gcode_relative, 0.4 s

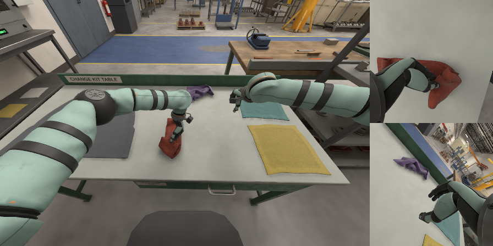R 579 -226 366, 9 0 -100, 100 0 9, 44, tips 12 11 104, 18 68 105, 3 68 105. L 462 59 250, -65 50 -57, -45 35 82, 0, tips 13 -31 105, 18 -43 106, 3 -40 104. Base. Head 0 42. Camera 143 -1 749, 65 0 -76, 0 -100 0

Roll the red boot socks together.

T1 G91 G1 X0.0 Y0.0 Z0.0 A0.0 B0.0 C0.0 S43.8
T2 G91 G1 X11.1 Y-11.1 Z-7.5 A-0.3 B0.2 C1.4 S0.0
